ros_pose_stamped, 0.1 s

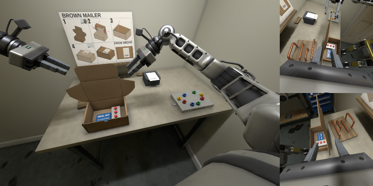R 515 -142 256, 13 75 -64, 99 -17 0, 54. L 552 122 290, -12 -76 -64, -99 16 -1, 30. Base. Head -22 42. Camera 117 -31 471, 69 -28 -67, -37 -93 0
right_pose: {position: {x: 0.5148, y: -0.1416, z: 0.2559}, orientation: {x: -0.693, y: -0.585, z: -0.323, w: 0.271}}
right_gripper: {position: 0.0542}
left_pose: {position: {x: 0.5524, y: 0.1222, z: 0.2900}, orientation: {x: 0.588, y: -0.690, z: 0.276, w: 0.319}}
left_gripper: {position: 0.0301}
base: {forward: 0.0000, left: 0.0000, turn_left: 0.000}
head: {pan: -0.383, tilt: 0.732}

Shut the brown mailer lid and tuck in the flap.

right_pose: {position: {x: 0.5546, y: -0.1532, z: 0.2311}, orientation: {x: -0.692, y: -0.585, z: -0.325, w: 0.271}}
right_gripper: {position: 0.0512}
left_pose: {position: {x: 0.5526, y: 0.1225, z: 0.2900}, orientation: {x: 0.588, y: -0.690, z: 0.276, w: 0.320}}
base: {forward: 0.0002, left: 0.0000, turn_left: 0.000}
head: {pan: -0.381, tilt: 0.732}
